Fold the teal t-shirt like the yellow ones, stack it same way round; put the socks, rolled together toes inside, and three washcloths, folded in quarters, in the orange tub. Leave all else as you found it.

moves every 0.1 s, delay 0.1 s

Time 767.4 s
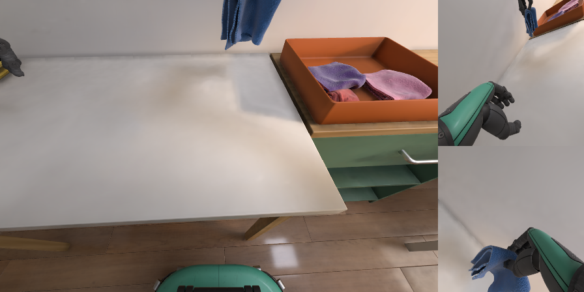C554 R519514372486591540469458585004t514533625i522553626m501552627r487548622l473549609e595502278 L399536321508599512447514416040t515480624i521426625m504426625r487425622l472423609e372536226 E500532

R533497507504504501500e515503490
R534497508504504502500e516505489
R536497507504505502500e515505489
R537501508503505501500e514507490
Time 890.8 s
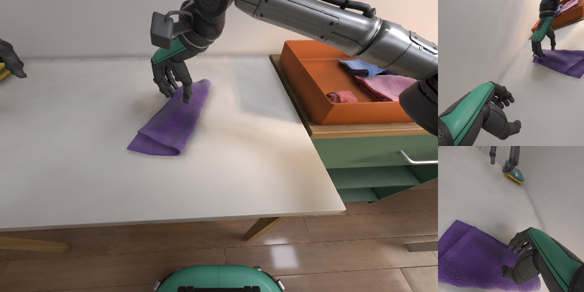C554 R474557336497600501412497547036t515521624i521572625m504572625r487573621l472575609e574524292 L399537322508599511447514416040t515480624i521426625m504426625r487425622l472423609e373536226 E500532

R498509500
hold
hold
hold
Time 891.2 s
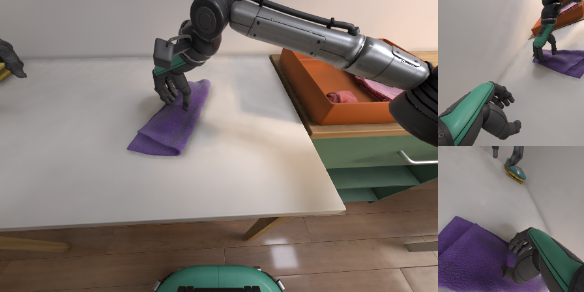C554 R473562336497600501412497547036t515521624i521572625m504572625r487573621l472575609e573526293 L399537322508599511447514416040t515480624i521426625m504426625r487425622l472423609e373536227 E500532

R501500500
R501501500
R500502500
R500503499
R500503499500500499500
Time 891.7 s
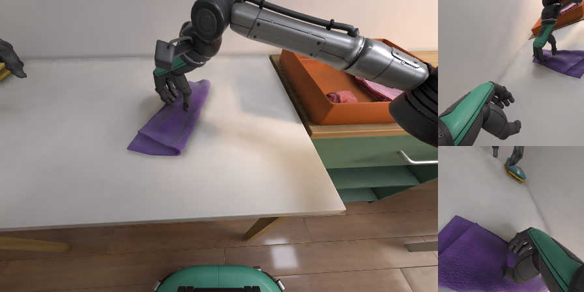C554 R473562336497600501412496547036t515521624i521572625m504572625r487573621l472575609e573526292 L399537322508599511447514416040t515480624i521426625m504426625r487425622l472423609e373536227 E500532

R500502500
R500502500
R500502500
R500502500
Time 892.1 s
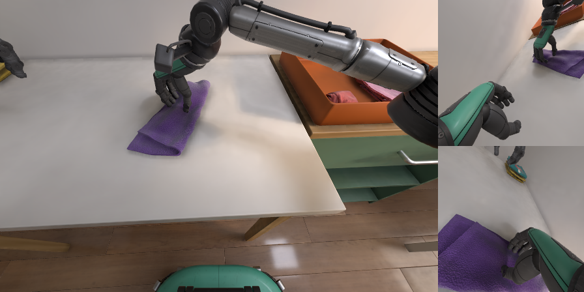C554 R473563336498600501412497547035t515522624i521572625m504572625r487573621l472575609e573527293 L399537322508599512447514416040t515480624i521426625m504426625r487425622l472423609e373536227 E500532

R500502500t499499500
R500502500
Ri500501501
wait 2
Rt500505500i500495500m500496500r500495500l500494500
R500502500i500494499
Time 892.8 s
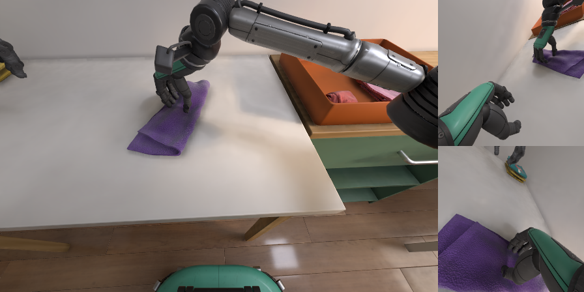C554 R473564336498600502412497547035t515521624i521572626m504572625r487573621l472575609e573527293 L399537322508599512447514416040t515480624i521426625m504426625r487425622l472423609e373536227 E500532

Ri500493499m500496500l500494500
Rt500505500i500494500m500496500r500495500l500495500
R501502500t500505500m500496500l500495500
Rt500505500i500495500m500496500r500495500l500495500
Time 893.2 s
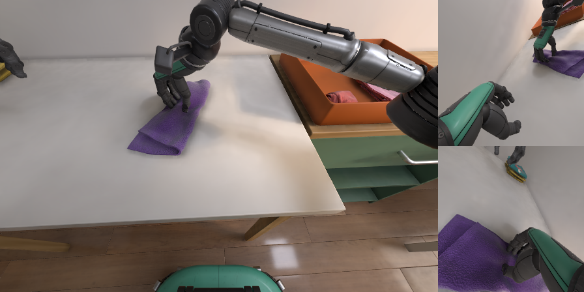C554 R473564336498600502412497547027t515525625i521566625m504568625r487568621l472568609e573527293 L399537322508599512447514416040t515480624i521426625m504426625r487425622l472423609e372536227 E500532

Rt500506500i500494500m500496501r500495500l500495500
Rt500506499i500493499m500495500r500495500l500496500
Rt500507500i500493500m500495500r500495500l500496500
R500503500t500507499i500492499m500494499r500495500l500496500
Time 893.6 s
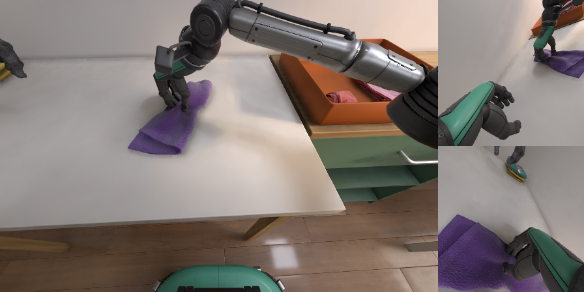C554 R473564336497600502412497547018t515528625i521560626m504563626r487561622l472562609e573527293 L399537322508599512447514416040t515480624i521426625m504426625r487425622l472423609e373536227 E500532

Rt500502499r500495500l500496500
Ri500491499m500494500r500494500l500496500
R501502500i500497499m500495500r500494500l500496500
Rm500495500r500494500l500496500
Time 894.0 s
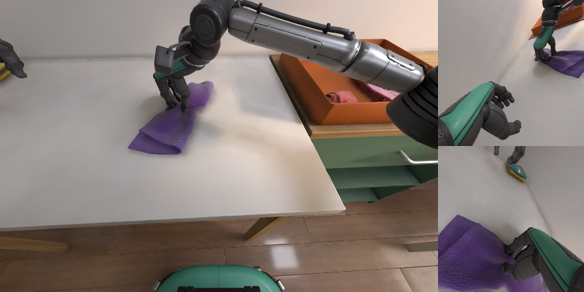C554 R473564336497600502412497547015t515527625i521556627m504558626r487556622l472557609e573527293 L399537322508599512447514416040t515480624i521426625m504426625r487425622l472423609e373536227 E500532

R501503500m500494500r501493499l500495500
Rm500494499r501494499l500495500
Rm500493499l501495500
Rt501517496i499492497m500495497r500498499l501498500
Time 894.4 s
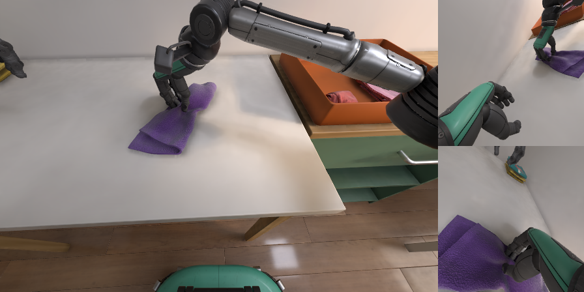C554 R473564336497600502412497547014t515526625i521556626m504554626r488550622l472551609e573527293 L399537322508599512447514416040t515480624i521426625m504426625r487425622l472423609e373536227 E500532

Rt503530490i499485494m501492495
Rt505540484i499480491m501490494
R501502500r500498500
Ri499480491l500499500
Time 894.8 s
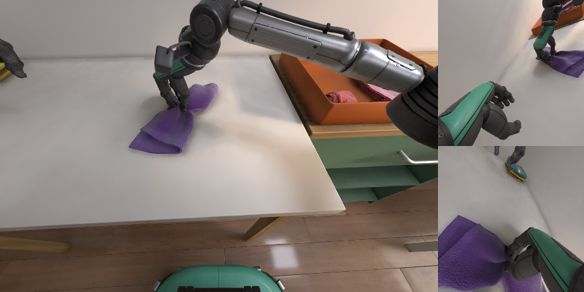C554 R473564336497600502412497547007t515531624i518555625m504553625r487550622l473550609e573527293 L399537322508599512447514416040t515480624i521426625m504426625r487425622l472423609e372536227 E500532

Rt505535484i502479491m500489495
R501503500t504535484i502478491m501488495
Rt503536484
Rm501487494
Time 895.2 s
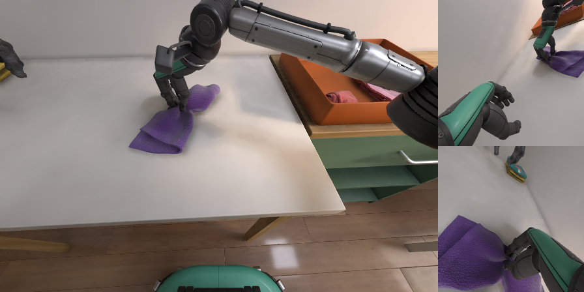C554 R473564336497600502412497547006t517532624i521554626m504553626r487549622l473549609e573527293 L399537322508599512447514416040t515480624i521426625m504426625r487425622l472423609e373536227 E500532

Rt503537483i498478490m500487494
R500502500i499477490
Rt503537483m503487494
R500503499i497477490
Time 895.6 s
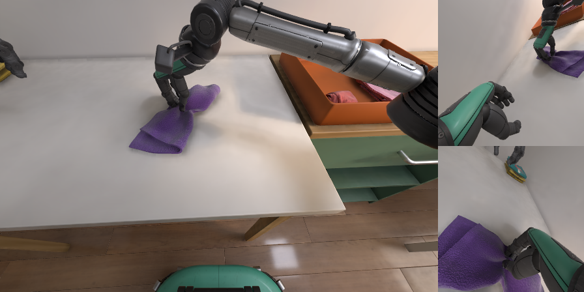C554 R473563336497600502412497547005t518532625i522554626m504552626r487549622l473549609e573527293 L399537322508599512447514416040t515480624i521426625m504426625r487425622l472423609e372536227 E500532

hold
hold
Rt502539482m496487493
hold
R501502499
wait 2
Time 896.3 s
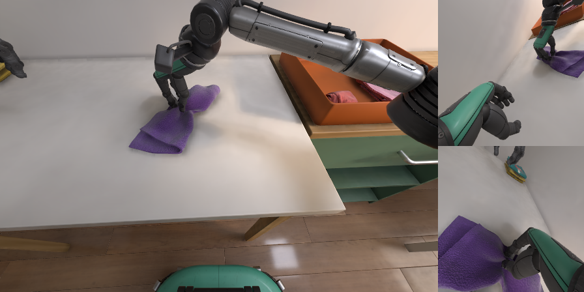C554 R473563336497600502412497547005t518531625i522552626m508552627r487548622l473549609e573527293 L399537322508599511447514416040t515480624i521426625m504426625r487425622l472423609e373536227 E500532

hold
R501496500500500500500
R502492499
R504487499500499501500
R505484499
R507483499501499502500
